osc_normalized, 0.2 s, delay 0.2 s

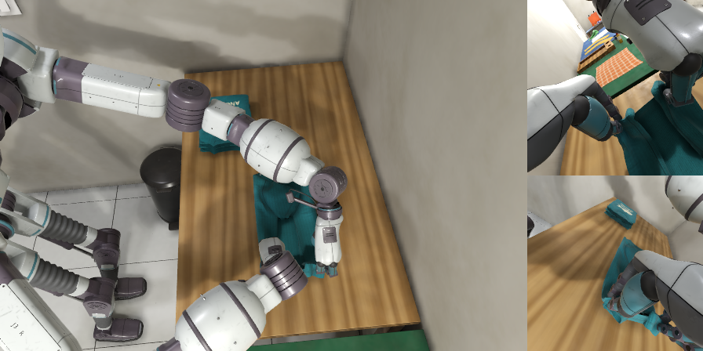R 709 -233 87, -1 -4 -100, 1 100 -4, 0, tips 21 44 154, 29 63 155, 4 58 152. L 852 -233 87, 0 -6 -100, -1 100 -6, 0, tips 22 -46 153, 29 -66 155, 5 -59 153. Base. Camera 684 -688 1181, 2 58 -81, 100 -8 -3

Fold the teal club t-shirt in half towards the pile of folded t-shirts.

[-0.003, 0.076, 0.079, -0.021, -0.004, 0.000, 1.00, 0.000, 0.000, 0.000, 0.000, 0.000, 0.000, 0.000, 0.000, 0.000, 0.000, 0.068, 0.083, -0.042, 0.003, 0.001, 1.00, 0.000, 0.000, 0.000, 0.000, 0.000, 0.000, 0.000, 0.000, 0.000, 0.000, 0.000, 0.000]
